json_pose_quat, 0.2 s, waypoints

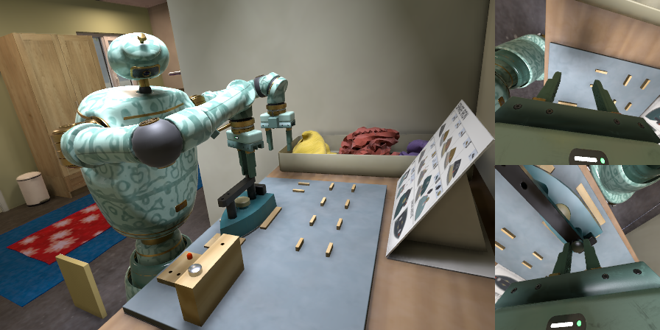R 438 9 950, 0 0 -100, -90 44 0, 23. L 439 251 952, -1 0 -100, 100 -1 -1, 60. Base. Camera 824 -659 1226, -48 82 -31, 88 46 -13
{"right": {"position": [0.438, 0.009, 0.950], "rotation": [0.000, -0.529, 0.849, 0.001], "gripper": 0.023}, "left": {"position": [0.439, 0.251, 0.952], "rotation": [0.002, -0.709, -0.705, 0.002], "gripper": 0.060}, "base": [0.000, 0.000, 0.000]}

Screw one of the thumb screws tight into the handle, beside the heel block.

{"right": {"position": [0.438, 0.010, 0.951], "rotation": [0.004, -0.527, 0.850, 0.001], "gripper": 0.038}, "left": {"position": [0.440, 0.251, 0.952], "rotation": [0.001, -0.710, -0.704, 0.002]}}
